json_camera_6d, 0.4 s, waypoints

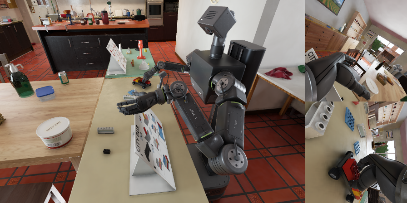R -65 -185 1403, -45 46 77, -66 41 -63, 25, tips 11 19 104, 17 56 104, 4 57 104, -9 36 47, -18 35 42. L -101 -9 613, -87 -5 49, 45 -50 74, 81, tips 13 10 103, 18 -89 104, 3 -89 105, -11 -90 102, -24 -88 86. Base. Camera 1425, -1 -83 -55
{"right": {"position": [-0.065, -0.185, 1.403], "rotation": [0.604, 0.789, -0.111, -0.656, 0.413, -0.632], "gripper": 0.025, "thumb": [0.011, 0.019, 0.104], "index": [0.017, 0.056, 0.104], "middle": [0.004, 0.057, 0.104], "ring": [-0.009, 0.036, 0.047], "little": [-0.018, 0.035, 0.042]}, "left": {"position": [-0.101, -0.009, 0.613], "rotation": [-0.211, -0.864, -0.457, 0.447, -0.501, 0.741], "gripper": 0.081, "thumb": [0.013, 0.010, 0.103], "index": [0.018, -0.089, 0.104], "middle": [0.003, -0.089, 0.105], "ring": [-0.011, -0.090, 0.102], "little": [-0.024, -0.088, 0.086]}, "base": [0.000, 0.000, 0.000]}

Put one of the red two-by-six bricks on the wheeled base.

{"right": {"position": [-0.065, -0.169, 1.417], "rotation": [0.623, 0.773, -0.116, -0.651, 0.431, -0.625], "gripper": 0.011, "thumb": [0.015, 0.050, 0.093], "index": [0.018, 0.043, 0.100], "middle": [0.005, 0.044, 0.100], "ring": [-0.009, 0.036, 0.047], "little": [-0.018, 0.035, 0.042]}, "left": {"position": [-0.102, -0.010, 0.615], "rotation": [-0.213, -0.865, -0.454, 0.447, -0.499, 0.742], "gripper": 0.081, "thumb": [0.013, 0.010, 0.103], "index": [0.018, -0.089, 0.104], "middle": [0.003, -0.089, 0.105], "ring": [-0.011, -0.090, 0.102], "little": [-0.024, -0.088, 0.086]}, "base": [0.000, 0.000, 0.000]}
